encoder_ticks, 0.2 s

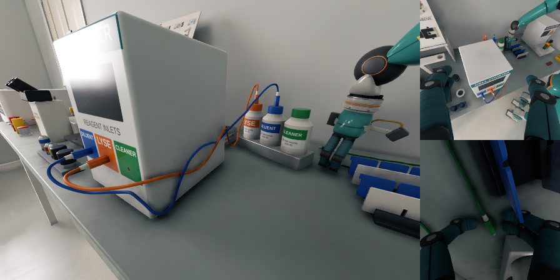R joints 120 69 -123 90 -70 47 86, 561 -301 1, 9 6 -99, -64 77 -1, 38, tips 0 -28 129, 12 27 130, -12 27 131. L joints 15 94 57 119 -51 75 -97, 381 260 414, 46 -67 -58, -82 -57 0, 126, tips 0 75 145, 12 -74 147, -12 -74 147. Torso joints 408. Base. Camera 192 4 198, 94 5 -33, 5 -100 0
3416,2828,645,3074,1247,2580,3023,38,0,-28,129,12,27,130,-12,27,131,2224,3115,2696,3406,1463,2901,945,126,0,75,145,12,-74,147,-12,-74,147,408,0,0,2048

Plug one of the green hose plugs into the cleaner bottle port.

3415,2828,644,3074,1247,2579,3023,30,0,-24,129,12,22,130,-12,22,131,2224,3116,2696,3406,1463,2901,945,126,0,75,145,12,-74,147,-12,-74,147,408,0,0,2048
